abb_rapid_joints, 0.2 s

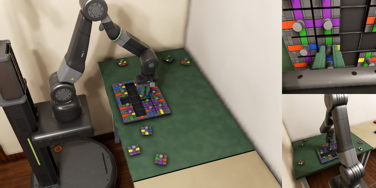R joints -3 34 99 5 51 87, 470 -26 44, -7 7 -99, -100 -5 7, 14. Torso joints 389. Base. Camera 143 -1078 1079, 20 70 -69, 96 -28 0
MoveAbsJ [-3.2,33.9,99.2,5.4,51.0,86.8], vmax, fine, tool0;
g_MoveTo 14.2;
Set_torso [388.6];
Set_base [0.0,0.0,0.0];

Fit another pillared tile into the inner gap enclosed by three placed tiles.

MoveAbsJ [-3.2,34.3,99.5,5.4,50.2,86.7], vmax, fine, tool0;
g_MoveTo 9.4;
Set_base [-0.1,0.0,0.0];
